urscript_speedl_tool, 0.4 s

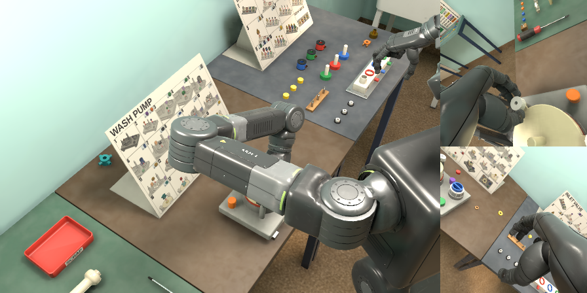R 480 784 1035, 0 100 0, -90 0 43, 62, tips 15 9 124, 24 85 126, 6 85 125, -10 40 66, -22 39 60. L 125 976 751, 0 100 0, 26 0 97, 21, tips 16 -29 124, 24 -66 126, 6 -64 125, -10 -43 56, -22 -42 51. Base. Camera 1927, 0 72 69, 100 -1 0

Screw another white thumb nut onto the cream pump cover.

speedl(in_tool([-0.001, 0.002, 0.001, 0.00, 0.00, 0.00]), a=5) # right
rq_move(91) # right
set_thumb([0.000, 0.000, 0.000]) # right
set_index([0.000, 0.000, 0.000]) # right
set_middle([0.000, 0.000, 0.000]) # right
set_ring([0.000, 0.000, 0.000]) # right
set_little([0.000, 0.000, 0.000]) # right
speedl(in_tool([0.002, 0.001, 0.001, 0.02, 0.00, -1.95]), a=5) # left
rq_move(168) # left
set_thumb([0.000, 0.012, -0.001]) # left
set_index([0.001, -0.015, -0.003]) # left
set_middle([0.000, -0.022, -0.001]) # left
set_ring([0.001, -0.001, 0.008]) # left
set_little([0.000, 0.000, 0.000]) # left
set_base([0.000, 0.000, 0.000])
